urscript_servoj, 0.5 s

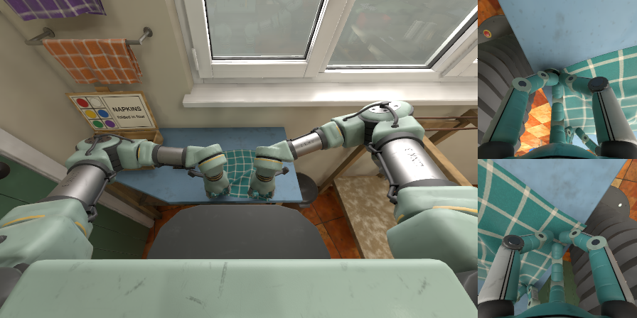R joints 82 24 -116 120 -136 82 84, 358 -85 14, 0 0 -100, -99 10 0, 10, tips 0 -15 145, 10 6 145, -11 6 145. L joints 66 27 -95 120 -150 105 76, 362 80 14, 0 0 -100, 97 26 0, 1, tips 0 11 144, 7 -2 144, -7 -3 144. Torso joints 374. Base. Head 0 54. Camera 99 0 618, 58 0 -82, 0 -100 0
servoj([1.4361, 0.4219, -2.0167, 2.1015, -2.3665, 1.4399, 1.4660]) # right
rq_move(237) # right
set_thumb([0.000, -0.015, 0.145]) # right
set_index([0.010, 0.006, 0.145]) # right
set_middle([-0.011, 0.006, 0.145]) # right
servoj([1.1549, 0.4784, -1.6565, 2.0880, -2.6165, 1.8371, 1.3236]) # left
rq_move(253) # left
set_thumb([0.000, 0.011, 0.144]) # left
set_index([0.007, -0.002, 0.144]) # left
set_middle([-0.007, -0.003, 0.144]) # left
set_torso([0.374])
set_base([0.000, 0.000, 0.0000])
set_head([-0.0016, 0.9498])

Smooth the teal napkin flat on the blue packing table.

servoj([1.4330, 0.4065, -2.0120, 2.0975, -2.3674, 1.4462, 1.4745]) # right
rq_move(255) # right
set_thumb([0.000, 0.000, 0.138]) # right
set_index([-0.007, -0.005, 0.134]) # right
set_middle([0.007, -0.004, 0.134]) # right
servoj([1.1537, 0.4784, -1.6571, 2.0866, -2.6169, 1.8359, 1.3230]) # left
rq_move(255) # left
set_thumb([0.000, 0.000, 0.138]) # left
set_index([-0.009, 0.004, 0.134]) # left
set_middle([0.008, 0.005, 0.134]) # left
set_base([0.000, 0.000, 0.0004])
